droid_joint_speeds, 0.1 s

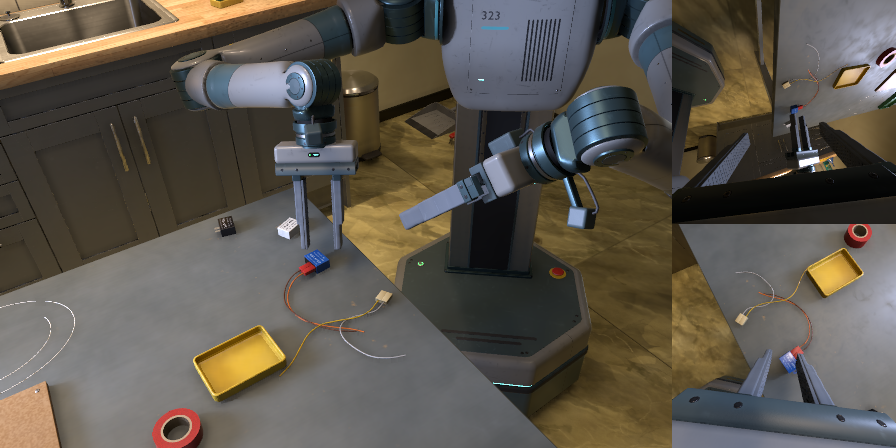R joints 71 62 -63 126 -107 93 56, 561 -322 61, 32 4 -95, 8 -100 -1, 44. L joints 74 6 -45 74 -81 96 -66, 616 -122 184, -32 -67 -67, 78 -58 21, 128. Torso joints 573. Camera 1310 -102 679, -77 -20 -60, -19 98 -8

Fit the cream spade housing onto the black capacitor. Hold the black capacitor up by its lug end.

[-0.49, 1.06, 0.13, 0.21, 0.11, -1.28, -1.00, 0.63, 0.21, -0.30, -0.37, -0.27, -0.30, 0.14, -0.94, 0.13, 0.000]
